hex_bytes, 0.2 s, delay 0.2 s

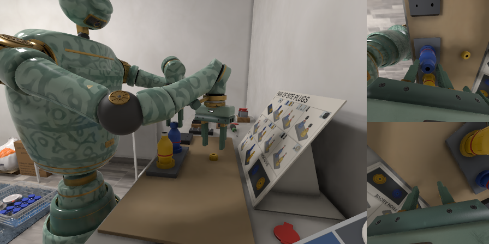R 93 192 540, 0 100 0, -81 0 59, 47. L -37 164 696, 0 100 0, 89 0 -45, 42. Camera 303, 0 22 98, 100 1 0

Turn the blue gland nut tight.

8008008008008008009237F97FB7FC8097E32799D3
